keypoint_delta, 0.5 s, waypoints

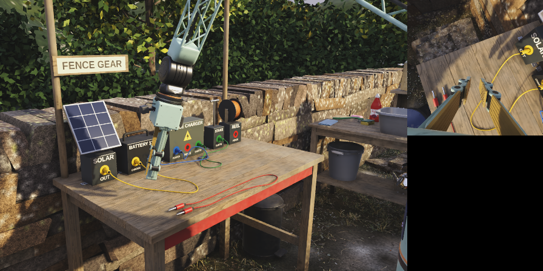R -171 413 1134, -24 97 -5, -27 -2 96, 28. Base. Camera 514, 0 25 97, 100 -1 0

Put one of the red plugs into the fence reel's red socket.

R599538448531498478490500454 B500500500
